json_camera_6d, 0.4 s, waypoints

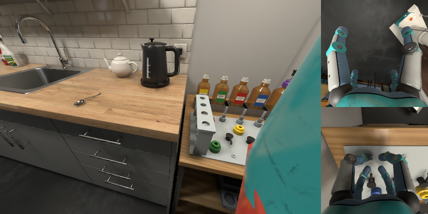R 526 197 382, -1 84 55, -52 -47 71, 28, tips 0 -21 123, 21 0 123, 0 21 123, -21 0 123. L -530 119 45, 0 84 54, 68 -40 61, 126, tips 0 73 123, 73 0 123, 0 -73 123, -73 0 123. Base. Head -47 33. Camera 415, 0 -84 -54
{"right": {"position": [0.526, 0.197, 0.382], "rotation": [-0.852, 0.279, -0.442, -0.523, -0.471, 0.710], "gripper": 0.028, "thumb": [0.000, -0.021, 0.123], "index": [0.021, 0.000, 0.123], "middle": [0.000, 0.021, 0.123], "ring": [-0.021, 0.000, 0.123]}, "left": {"position": [-0.530, 0.119, 0.045], "rotation": [-0.732, -0.370, 0.572, 0.681, -0.398, 0.614], "gripper": 0.126, "thumb": [0.000, 0.073, 0.123], "index": [0.073, 0.000, 0.123], "middle": [0.000, -0.073, 0.123], "ring": [-0.073, 0.000, 0.123]}, "base": [0.000, 0.000, 0.000], "head": [-0.821, 0.575]}

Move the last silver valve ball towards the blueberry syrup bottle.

{"right": {"position": [0.534, 0.214, 0.391], "rotation": [-0.852, 0.286, -0.438, -0.523, -0.467, 0.713], "gripper": 0.024, "thumb": [0.000, -0.018, 0.122], "index": [0.017, 0.000, 0.122], "middle": [0.000, 0.018, 0.122], "ring": [-0.017, 0.000, 0.122]}, "left": {"position": [-0.530, 0.119, 0.046], "rotation": [-0.732, -0.370, 0.572, 0.681, -0.398, 0.614], "gripper": 0.126, "thumb": [0.000, 0.073, 0.123], "index": [0.073, 0.000, 0.123], "middle": [0.000, -0.073, 0.123], "ring": [-0.073, 0.000, 0.123]}, "base": [0.000, 0.000, 0.000], "head": [-0.821, 0.575]}
